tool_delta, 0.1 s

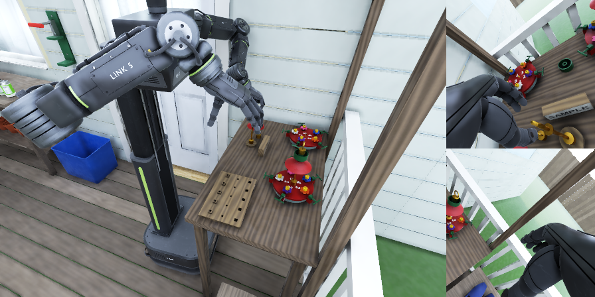R 22 268 424, 0 100 0, 100 0 -9, 81, tips 13 -10 103, 18 89 104, 3 90 105, -11 90 102, -24 88 86. L 152 556 1007, 0 100 0, -100 0 2, 34, tips 13 -16 105, 20 -63 105, 5 -62 105, -8 -34 55, -18 -33 50. Base. Camera 774, 0 62 78, 100 0 0

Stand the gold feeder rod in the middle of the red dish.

R500501500t500500500i500500500r500500500 L500500505500500500499t500500500i500500500m500500500l501500500 B500500500
